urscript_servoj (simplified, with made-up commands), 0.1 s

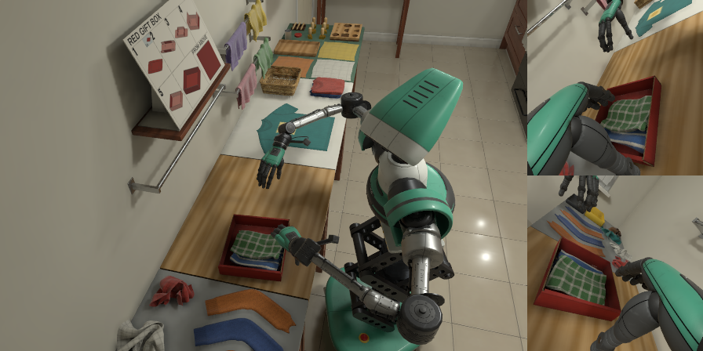R joints 43 77 -40 115 118 -43 -47, 468 -189 183, 18 34 -92, 42 82 38, 96, tips 15 -12 123, 21 106 124, 4 106 125, -13 107 122, -27 101 104. L joints 77 80 -72 126 111 -44 -34, 415 150 197, 11 -22 -97, -36 90 -25, 96, tips 15 13 123, 21 -106 124, 4 -107 125, -13 -107 121, -28 -105 102. Torso joints 257. Base. Camera 446 975 1303, 4 -73 -68, -100 0 -6
right: servoj([0.7419, 1.3374, -0.6994, 2.0029, 2.0553, -0.7478, -0.8187])
right: rq_move(0)
right: set_thumb([0.015, -0.012, 0.123])
right: set_index([0.021, 0.106, 0.124])
right: set_middle([0.004, 0.106, 0.125])
right: set_ring([-0.013, 0.107, 0.122])
right: set_little([-0.027, 0.101, 0.104])
left: servoj([1.3410, 1.4009, -1.2641, 2.1945, 1.9453, -0.7717, -0.5971])
left: rq_move(0)
left: set_thumb([0.015, 0.013, 0.123])
left: set_index([0.021, -0.106, 0.124])
left: set_middle([0.004, -0.107, 0.125])
left: set_ring([-0.013, -0.107, 0.121])
left: set_little([-0.028, -0.105, 0.102])
set_torso([0.257])
set_base([0.000, 0.000, 0.0000])

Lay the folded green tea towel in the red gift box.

right: servoj([0.5810, 1.5839, -0.6572, 2.1066, 2.3750, -0.5700, -1.0563])
right: set_thumb([0.015, -0.013, 0.123])
right: set_index([0.021, 0.106, 0.125])
right: set_ring([-0.013, 0.106, 0.122])
right: set_little([-0.028, 0.104, 0.102])
left: servoj([1.3223, 1.4976, -1.2637, 2.2692, 1.9419, -0.6912, -0.5561])
left: set_thumb([0.015, 0.012, 0.123])
set_base([0.000, 0.000, 0.0005])
